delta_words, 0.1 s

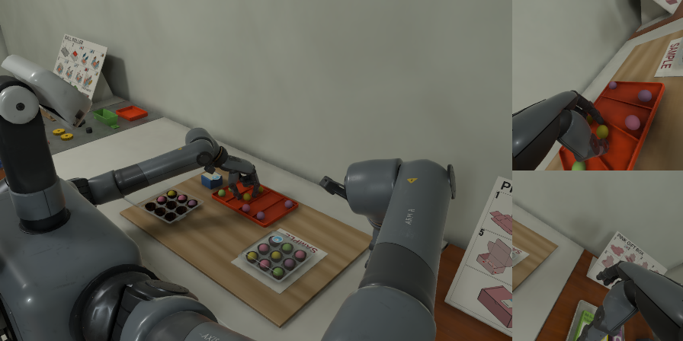R 230 507 583, -1 100 -1, 81 1 59, 96, tips 17 -13 122, 29 106 123, 6 107 125, -18 107 121. L -35 715 1130, 12 99 2, -95 12 -29, 15, tips 17 -25 124, 25 -68 125, 6 -44 75, -13 -40 67. Camera 750, 0 49 87, 100 1 0

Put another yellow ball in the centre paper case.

R right 0 L right 0 close 5t500495500i499507500m500500500r500500500
